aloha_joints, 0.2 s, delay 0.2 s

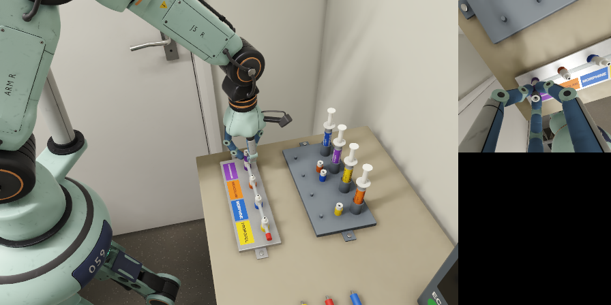R joints -35 22 110 -7 41 160, 358 266 59, 0 1 -100, -49 -87 0, 9, tips 0 -11 146, 13 2 146, -9 9 146. Torso joints 255. Base. Camera 517 -303 650, -24 67 -70, 96 25 -9
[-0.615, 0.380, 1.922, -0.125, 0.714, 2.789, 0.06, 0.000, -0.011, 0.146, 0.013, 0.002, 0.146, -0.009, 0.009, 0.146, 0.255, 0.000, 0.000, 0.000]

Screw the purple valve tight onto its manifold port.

[-0.612, 0.378, 1.922, -0.126, 0.716, 2.899, 0.00, 0.001, 0.000, 0.140, -0.005, 0.003, 0.139, -0.001, -0.006, 0.139, 0.255, 0.000, 0.000, 0.000]
